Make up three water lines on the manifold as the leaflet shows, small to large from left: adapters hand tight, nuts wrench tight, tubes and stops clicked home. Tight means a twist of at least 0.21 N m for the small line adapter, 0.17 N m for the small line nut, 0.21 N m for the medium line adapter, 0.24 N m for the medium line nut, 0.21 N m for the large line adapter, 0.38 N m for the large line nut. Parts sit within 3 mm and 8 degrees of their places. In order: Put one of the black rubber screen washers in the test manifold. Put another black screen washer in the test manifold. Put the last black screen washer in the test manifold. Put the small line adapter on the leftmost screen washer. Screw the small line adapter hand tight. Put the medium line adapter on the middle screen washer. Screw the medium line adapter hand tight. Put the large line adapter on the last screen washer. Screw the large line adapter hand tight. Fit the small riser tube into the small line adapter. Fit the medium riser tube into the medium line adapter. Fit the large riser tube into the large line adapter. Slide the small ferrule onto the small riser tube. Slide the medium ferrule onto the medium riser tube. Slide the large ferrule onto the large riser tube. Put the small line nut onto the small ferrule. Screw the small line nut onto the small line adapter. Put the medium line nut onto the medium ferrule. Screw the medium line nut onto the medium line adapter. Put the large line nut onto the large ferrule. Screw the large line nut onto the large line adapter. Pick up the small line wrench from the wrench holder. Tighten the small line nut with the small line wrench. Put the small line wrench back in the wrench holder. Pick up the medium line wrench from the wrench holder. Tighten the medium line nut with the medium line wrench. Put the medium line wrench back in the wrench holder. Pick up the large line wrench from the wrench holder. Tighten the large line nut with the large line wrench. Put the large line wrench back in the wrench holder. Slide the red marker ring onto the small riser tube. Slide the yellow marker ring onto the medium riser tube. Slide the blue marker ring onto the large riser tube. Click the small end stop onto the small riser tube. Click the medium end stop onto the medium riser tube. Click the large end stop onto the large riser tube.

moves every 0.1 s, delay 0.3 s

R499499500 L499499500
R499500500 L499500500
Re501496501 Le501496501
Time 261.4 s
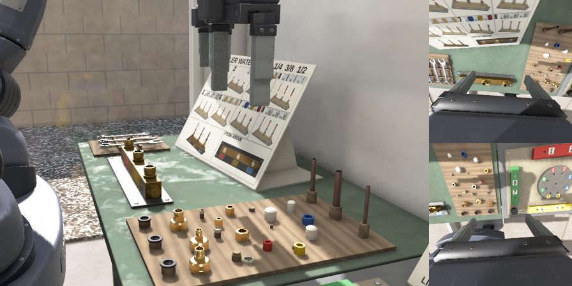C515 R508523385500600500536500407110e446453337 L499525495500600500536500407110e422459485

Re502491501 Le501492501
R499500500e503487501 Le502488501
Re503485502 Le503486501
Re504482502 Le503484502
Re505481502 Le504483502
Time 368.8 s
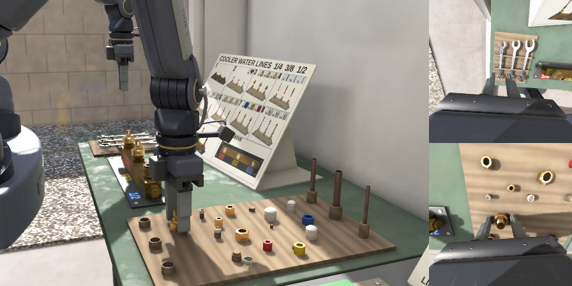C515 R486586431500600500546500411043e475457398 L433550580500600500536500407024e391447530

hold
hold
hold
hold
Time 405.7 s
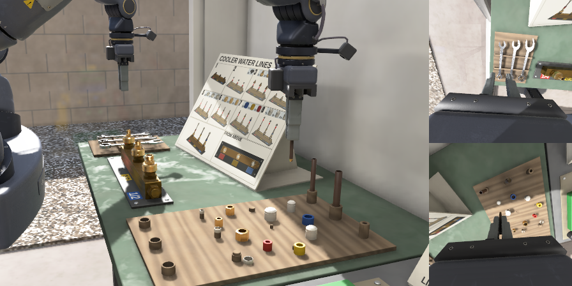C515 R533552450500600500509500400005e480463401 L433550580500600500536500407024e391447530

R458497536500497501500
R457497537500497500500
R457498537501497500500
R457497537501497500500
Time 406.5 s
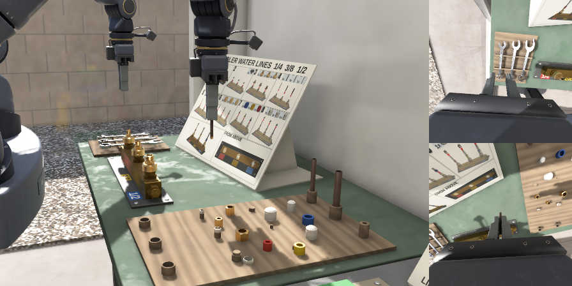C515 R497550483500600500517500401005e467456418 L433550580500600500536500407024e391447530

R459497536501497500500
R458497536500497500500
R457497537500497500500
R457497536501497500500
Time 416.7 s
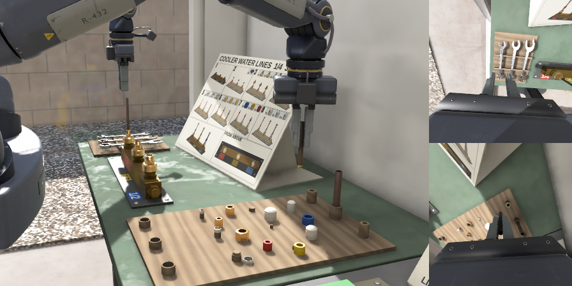C515 R539557460501600500600499495008e488477404 L433550580500600499536500407024e391447530

R445486498500504501500
R447489508500504501500
R451494522500503501500e489490510
R455497533500503501500
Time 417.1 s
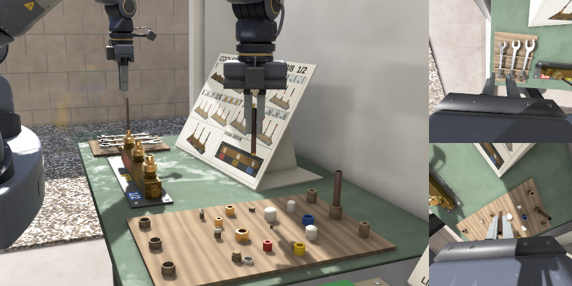C515 R516550456501600500600499490008e478459395 L433550580500600499536500407024e391447530

R457499537500503500500
R457499538500503500500
R458499538501503500500
R458499538501503500500
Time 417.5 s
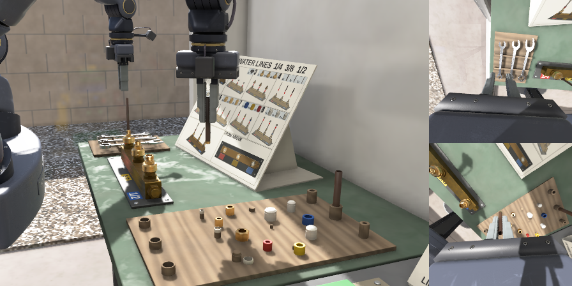C515 R495547464500600500599500485008e472453398 L433550580500600500536500407024e391447530

R459499537500503500500
R457499538500503501500
R459499536
R463502532501502500500
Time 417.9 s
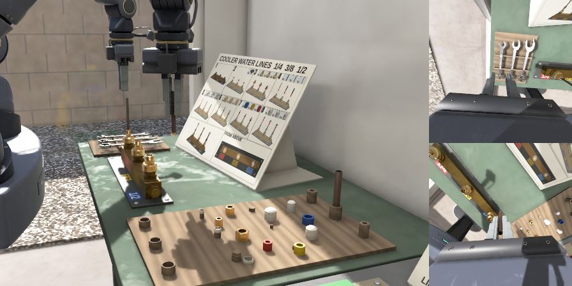C515 R477547481501600500598499481008e467453411 L433550580500600500536500407024e391447530

R474508523501502500500
R488513510
R496509502
hold
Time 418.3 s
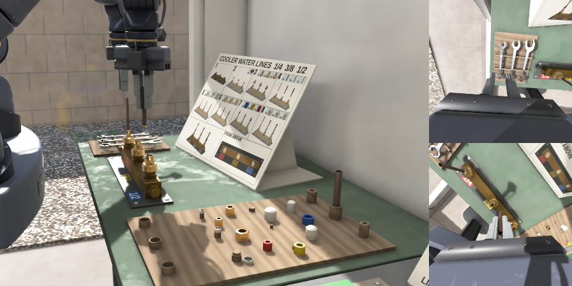C515 R460547496500600499597500477008e460455426 L433550580500600500536500407024e391447530

hold
hold
R500503499
R500506499
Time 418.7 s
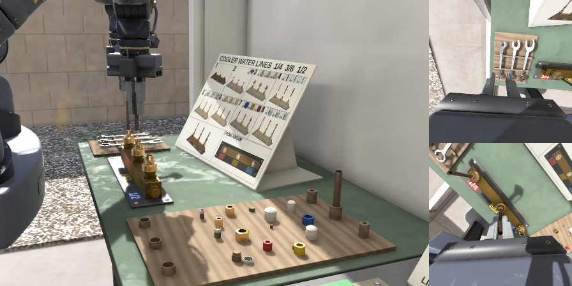C515 R456551499500600500597500476008e459457429 L433550580500600500536500407024e391447530

R500509498
R500509498
R499508499e504506503
R499506499
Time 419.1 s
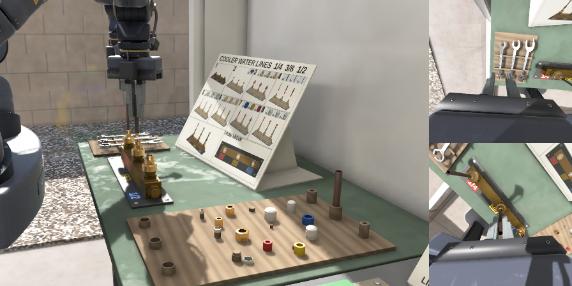C515 R456553499500600500597500476008e460457430 L433550580500600500536500407024e391447530

R500506499
R500507499
R499508499
R499505499
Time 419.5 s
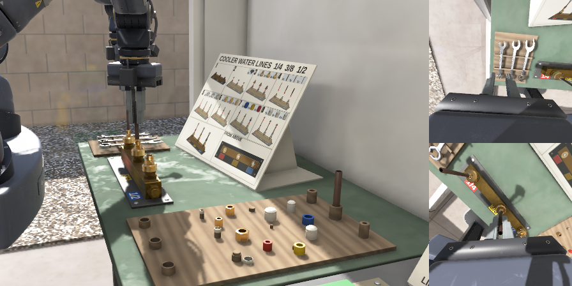C515 R456556499500600500597500476008e461459431 L433550580500600500536500407024e391447530

R499503499
hold
hold
R499501499
R499499499
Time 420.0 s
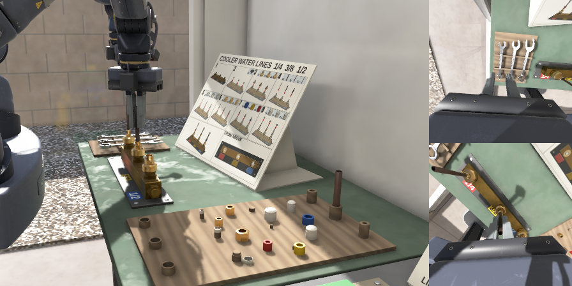C515 R457559499500600500597500476008e461460432 L433550580500600500536500407024e391447530

hold
hold
R499500499
R499502499500500500514
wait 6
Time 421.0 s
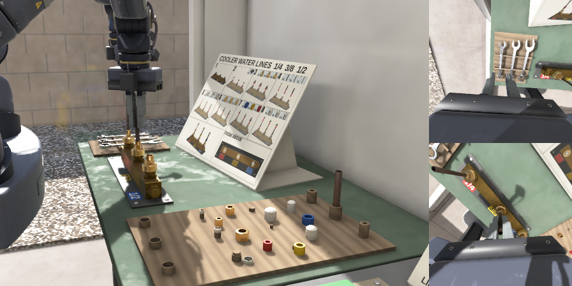C515 R457559499500600500597500476008e461460432 L433550580500600500536500407024e391447530

hold
R499491499500501500500
R500480499
R500465498500502500500
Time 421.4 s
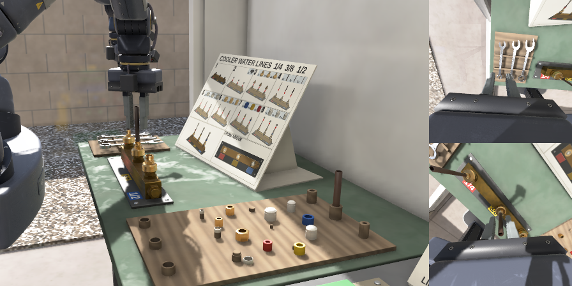C515 R456559499500600500597500476022e461460432 L433550580500600500536500407024e391447530

R503456496500503500505
R515457490500503500500
R529467482500504500500
R540486475500504500500
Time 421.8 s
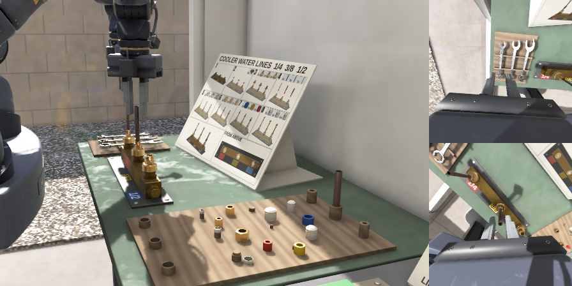C515 R457549499500600500597500474022e460457429 L433550580500600500536500407024e391447530

R544502472500503500505
R546509471500503500500
R546510472500503500500
R545511472500503500500e519509482
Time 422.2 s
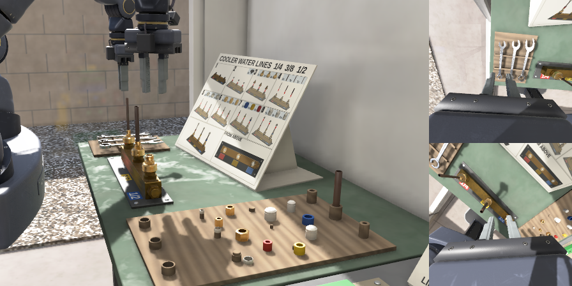C515 R470539491500600500595500469027e461452420 L433550580500600500536500407024e391447530

R546510472500503499500
R547510471500503499503
R546510471500503500500
R547511471500503500494
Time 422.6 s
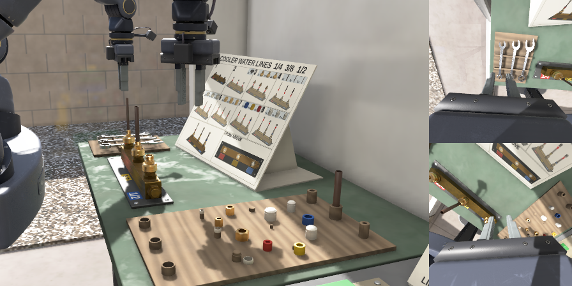C515 R491543480499600500593500465027e469454411 L433550580500600500536500407024e391447530

R546510471500503500500
R546510471500503499500
R546510472500503499504
R547510471500503499500
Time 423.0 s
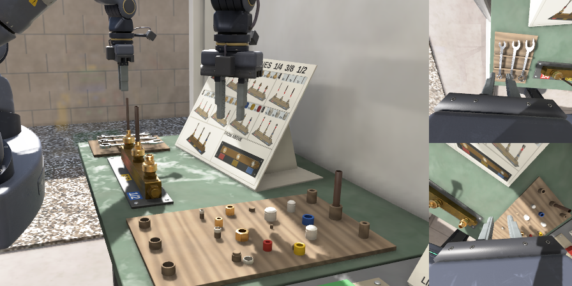C515 R511548468499600500592501461030e475459405 L433550580500600500536500407024e391447530

R547510471500503500500
R546510472500503500500
R545510472500503499500
R544511473500503499500
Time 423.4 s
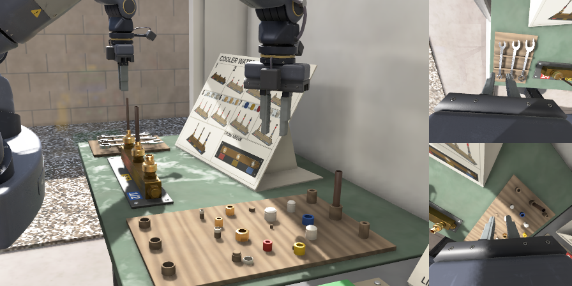C515 R531552457500600500590500457024e482466401 L433550580500600500536500407024e391447530

R540513475500503499500
R525515484
R511515492
R503510497
